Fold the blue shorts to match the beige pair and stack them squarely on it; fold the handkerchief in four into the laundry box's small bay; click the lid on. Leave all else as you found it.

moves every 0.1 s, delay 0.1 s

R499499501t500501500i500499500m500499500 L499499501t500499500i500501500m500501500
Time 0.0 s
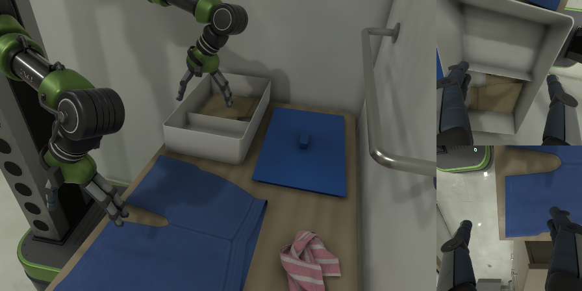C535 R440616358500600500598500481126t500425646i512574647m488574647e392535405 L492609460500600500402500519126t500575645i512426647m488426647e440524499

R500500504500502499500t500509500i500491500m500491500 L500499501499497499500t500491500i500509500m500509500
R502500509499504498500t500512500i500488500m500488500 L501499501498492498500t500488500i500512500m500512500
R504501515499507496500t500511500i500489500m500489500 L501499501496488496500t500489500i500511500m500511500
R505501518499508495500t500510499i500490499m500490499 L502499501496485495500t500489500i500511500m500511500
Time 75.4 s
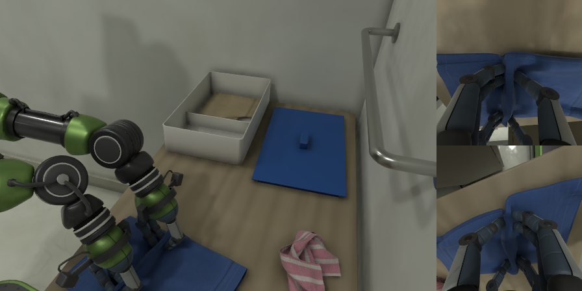C535 R460638332500600501414500552008t500486645i512511647m488511647e374549304 L475638357501600501586500449011t500515646i512486647m488487647e377563381

Ri500494500m500494500 Lt500466480i500525488m500524488
Rt500501500i500493499m500498499 Lt500466477i500528485m500526486
Rt500506498i500493497m500493497 Lt500469480i500528486
R498503498t500520491i500484492m500483492 Lt500472482i500525487
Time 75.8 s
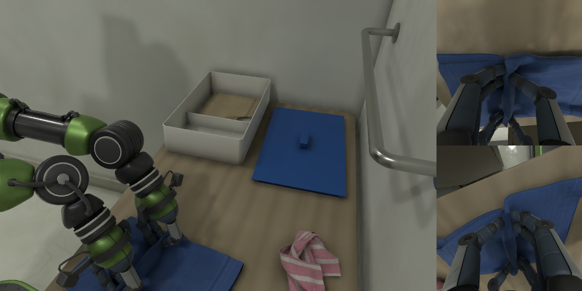C535 R460638332500600501414500552005t500486645i512508647m488508647e374549304 L475638357501600501586500449000t500506642i512489646m488488646e377563381

R498502498t500531482i500475486m500474487 L498503500
Rt500533479i500473484m500472484
hold
R498503499t500531481
hold
hold
R498503498
Rm500474485
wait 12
R498500498 L498501500
R498497498 L498498501
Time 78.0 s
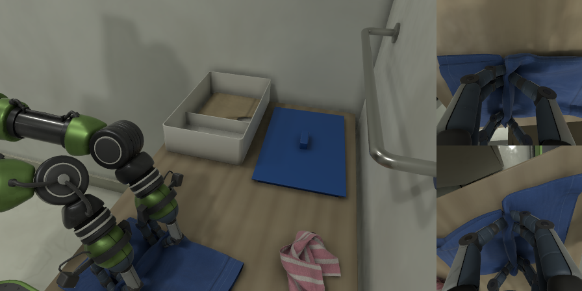C535 R460638332500600501414500552002t500488644i512507646m488507646e374549304 L475638357501600501586500449000t500506642i512489646m488488646e377563381

R498494498 L498494501
R498490498 L499490501
R498487498 L499487500
R497485498499500499500 L499484501
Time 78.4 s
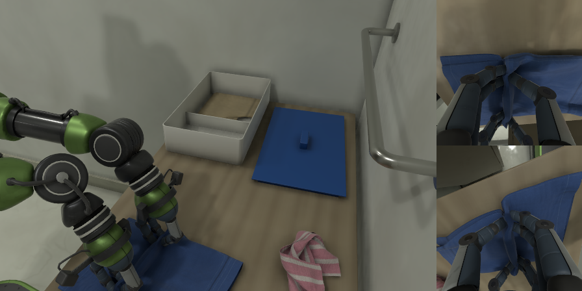C535 R460636332500600501414499552002t500488644i512507646m488507646e373550303 L475636357500600500586500449000t500505642i512489646m488488646e376563381

R498483499 L499482501500501500500
R498482499 L499481501
R499480499 L500479500499500500500
R499479498 L500478500
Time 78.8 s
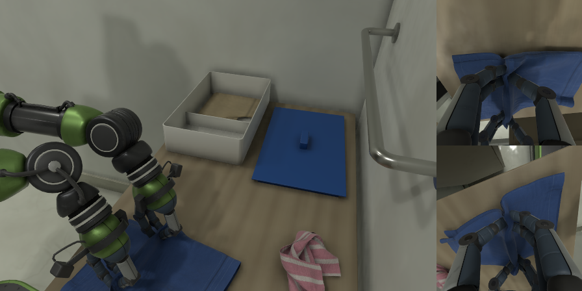C535 R460630332501600500414501551001t500488644i512507646m488507646e370551302 L475631357500600500585500448000t500505642i512489646m488488646e375563381

R500477498499499500500 L501476500
R500476498 L501475501
R501474499499499499500 L502473501500499499500
R502473498 L503472500
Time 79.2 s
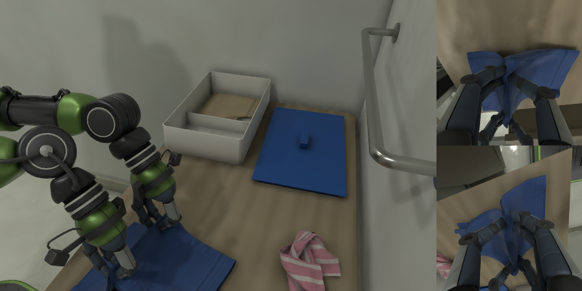C535 R460622332501600499414501551001t500488644i512507646m488507646e369552301 L475623357500600499586500448000t500505642i512489646m488488646e375563381

R503472498499500499500 L503471500499499499500
R503472498499500499500 L504470500
R504471498499499499500 L505470500499499498500
R504470498499499499500 L505469499
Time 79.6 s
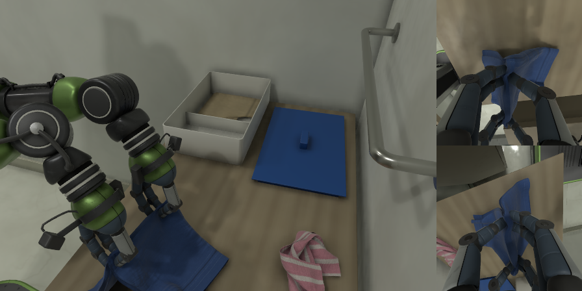C535 R462613332502600499414503550001t500488644i512507646m488507646e369552301 L477613357501600498586498449000t500505642i512489646m488488646e376563381

R505470498499499499500 L505469500
R505470498499499499500 L505469500500499499500
R506469499499499498500 L505469501499499498500
R506469499499499498500 L506469501499498498500
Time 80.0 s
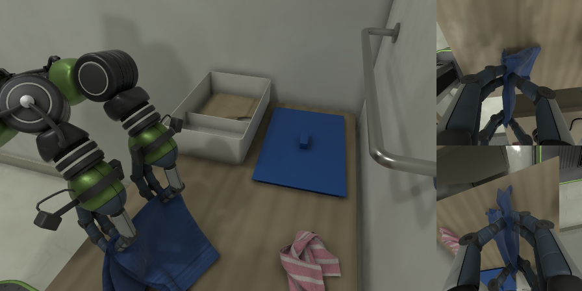C535 R464603331503600498413504549001t500488644i512507646m488507646e370551301 L479603357503600498587497450000t500505642i512489646m488488646e378563381

R506469500499498498500 L506469502499498498500
R507470501 L507469503499498498500
R508471501499498499500 L507470504499498498500
R508472502499498498500 L507471504
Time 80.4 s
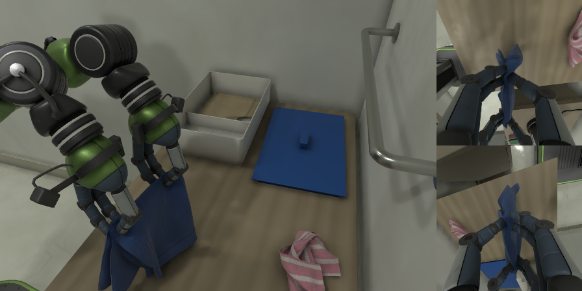C535 R467593332505600497412506547001t500489644i512507646m488507646e373550303 L481593358505600497588494452000t500505642i512489646m488488646e381563380

R508472502 L508471504500498498500
R508473502499498498500 L507472504500498498500
R509474501 L507474504499498498500
R509476501499498498500t500530481 L507475504499498498500
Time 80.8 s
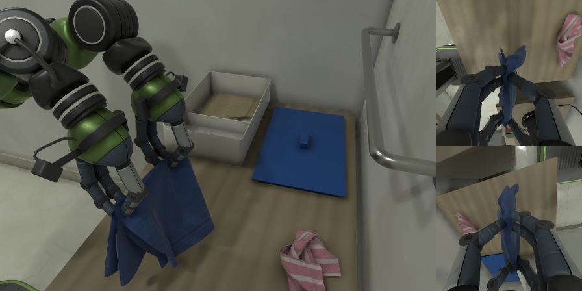C535 R470584333507600496411508545001t500489644i512507646m488507646e376548304 L484584359507600496589492454000t500505642i512489646m488488646e385562380

R509477501 L508476504
R508478501499498498500 L508478503500498499500
R508479501 L508479503500498499500
R508482501499498499500 L507481503499498499500
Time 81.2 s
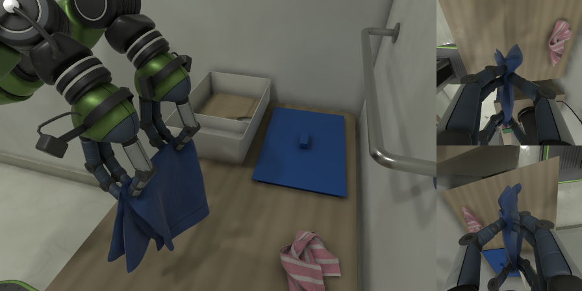C535 R474576334509599496410510543001t500489644i512507646m488507646e379545306 L487577360508600496589490456000t500505642i512489646m488488646e390562380

R508483501 L506482503499498498500
R507484500499499499500 L506484503
R506486500499499499500 L505485502500498499500
R506487500 L505487502
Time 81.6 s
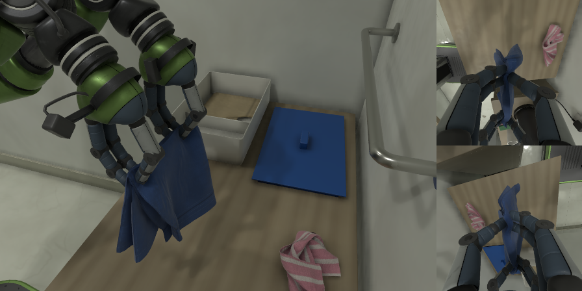C535 R477571335510599495410511541001t500489644i512507646m488507646e382543307 L489571362510599495590489458000t500505642i512489646m488488646e394561379

R505490500499499499500 L504489502500499499500
R504491499 L503491502
L502493501
hold
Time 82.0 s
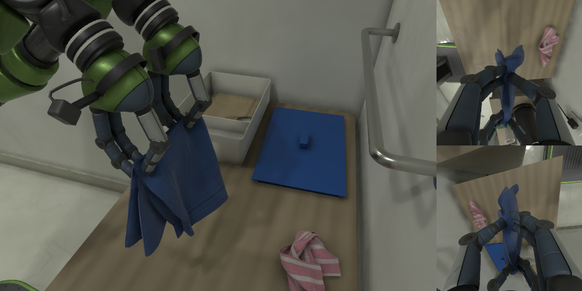C535 R479568335511599495409512540001t500489644i512507646m488507646e384541308 L491568362511599495590488459000t500505642i512489646m488488646e396561379

L499498500
hold
R498498499500500499500
hold
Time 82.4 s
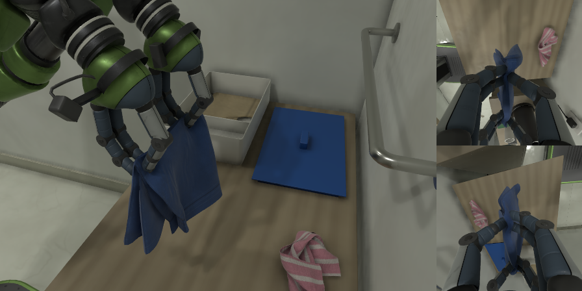C535 R479567335511599495409512540001t500489644i512507646m488507646e384541308 L491568362511599495590488459000t500504642i512489646m488488646e397561379

hold
R499499498
hold
B500505502
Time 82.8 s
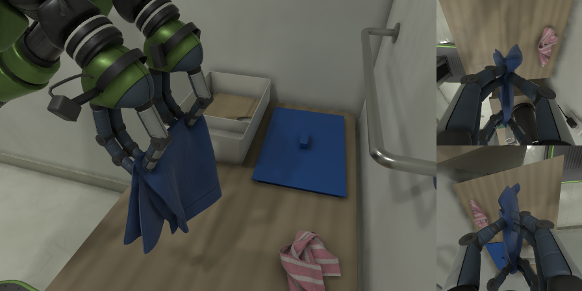C535 R479567335512599495409513540001t500489644i512507646m488507646e383542308 L491567362511599495590488459000t500504642i512489646m488488646e397561379

B499515506
B497529512
B496541517
B495549521
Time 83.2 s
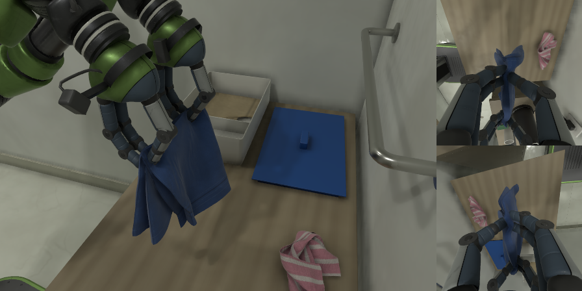C535 R481567345512599496408513538001t500489644i512507646m488507646e388542320 L493567372511599496591488461000t500504642i512489646m488488646e399561391

B495552522
B495551521
B496545519
B496535515
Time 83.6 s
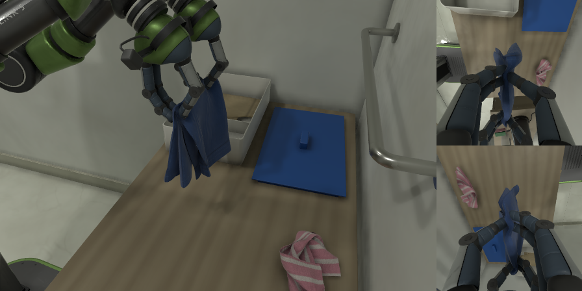C535 R488567377512599495406513532001t500489644i512507646m488507646e396542343 L498568405511599495594488467000t500504642i512489646m488488646e402561415

R497498494 B498522510
B499510504
B500506501
B499510500
